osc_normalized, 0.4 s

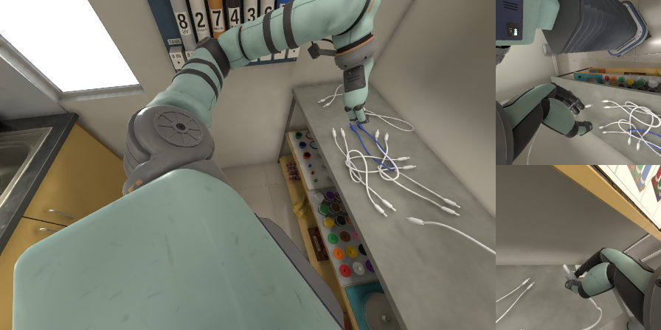R 599 -162 1331, 18 6 -98, 31 -95 0, 2, tips 17 30 104, 13 50 105, 6 38 53. L 441 156 1211, 67 -25 -70, 65 65 39, 25, tips 12 -21 105, 18 -58 106, 3 -58 105. Base. Head 54 57. Camera 49 57 1476, 30 43 -85, 80 -59 -2

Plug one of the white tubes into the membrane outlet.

[0.000, 0.000, 0.000, 0.000, 0.000, 0.000, 0.99, -0.005, -0.009, -0.001, 0.000, 0.000, 0.000, 0.000, 0.000, 0.000, 0.000, 0.000, 0.000, 0.000, 0.000, 0.000, 0.38, 0.000, 0.000, 0.000, 0.000, 0.000, 0.000, 0.000, 0.000, 0.000, 0.000, 0.000, 0.000, 0.000, 0.000]
